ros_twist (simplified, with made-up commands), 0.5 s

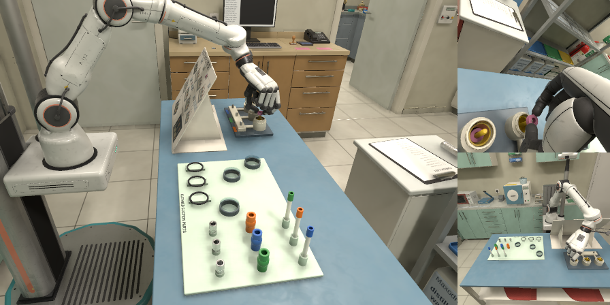R 742 83 74, -7 -9 -99, 77 -63 0, 6, tips 25 46 155, 26 85 156, 9 62 94, -14 59 84, -31 58 76. Base. Camera 440 -939 541, 15 84 -52, 99 -16 4

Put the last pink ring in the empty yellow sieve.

twist: {linear: {x: 0.001, y: 0.001, z: -0.022}, angular: {x: 0.00, y: 0.00, z: 0.00}}
gripper: {position: 0.000}
thumb: {thumb_x: 0.000, thumb_y: 0.000, thumb_z: 0.000}
index: {index_x: -0.001, index_y: 0.001, index_z: 0.002}
middle: {middle_x: 0.000, middle_y: 0.000, middle_z: 0.000}
ring: {ring_x: 0.000, ring_y: 0.000, ring_z: 0.000}
little: {little_x: 0.000, little_y: 0.000, little_z: 0.000}
cmd_vel: {linear: {x: 0.000, y: 0.000}, angular: {z: 0.000}}
